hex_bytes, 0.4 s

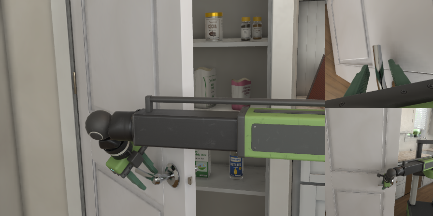R -59 442 1166, 40 75 52, 59 -65 47, 46. Camera 1305, -1 20 98, 100 3 0

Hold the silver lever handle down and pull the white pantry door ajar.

88B76B5EF6618688164F5
